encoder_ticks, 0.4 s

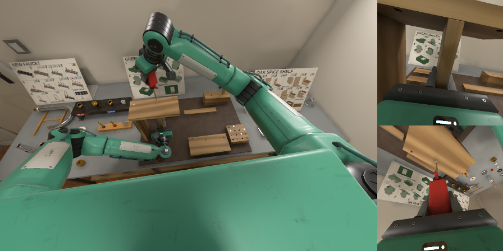R joints 69 10 -57 102 55 -94 30, 593 90 426, 37 37 -85, -72 70 -1, 42. L joints 56 25 -117 102 -44 -97 -62, 559 86 153, 100 -1 4, -1 -100 -1, 18. Torso joints 847. Base. Head -9 58. Camera 121 -10 763, 52 -8 -85, -15 -99 0
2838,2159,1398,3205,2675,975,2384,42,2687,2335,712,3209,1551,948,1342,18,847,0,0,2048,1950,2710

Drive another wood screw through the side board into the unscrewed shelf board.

2826,2158,1390,3195,2668,983,2388,32,2689,2334,711,3209,1553,948,1333,0,846,0,0,2048,1951,2710
